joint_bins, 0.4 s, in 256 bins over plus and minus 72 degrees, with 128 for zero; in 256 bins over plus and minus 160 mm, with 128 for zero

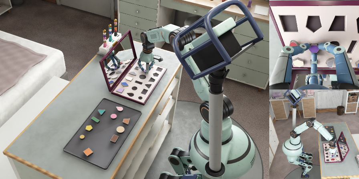R joints 33 33 84 7 53 -97, 460 -309 28, 1 -1 -100, 50 87 -1, 27, tips 0 -22 146, 19 11 145, -18 10 146. Torso joints 157. Base. Camera -97 1076 1272, 30 -66 -69, -90 -44 2

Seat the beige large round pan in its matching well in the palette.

128 125 128 128 131 129 77 128 120 129 135 132 129 121 133 129 128 128 128 128
